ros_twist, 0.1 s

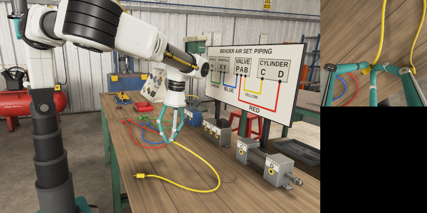R 375 -440 85, -7 9 -99, -100 -7 6, 6, tips 0 -19 198, 2 2 198, -6 2 200. Camera -57 -1014 419, 54 80 -27, 83 -56 0

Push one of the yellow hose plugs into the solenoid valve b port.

twist: {linear: {x: 0.130, y: 0.020, z: 0.015}, angular: {x: -0.09, y: -0.22, z: -1.39}}
gripper: {position: 0.024}
thumb: {thumb_x: 0.000, thumb_y: 0.000, thumb_z: 0.000}
index: {index_x: 0.000, index_y: 0.000, index_z: 0.000}
middle: {middle_x: 0.000, middle_y: 0.000, middle_z: 0.000}
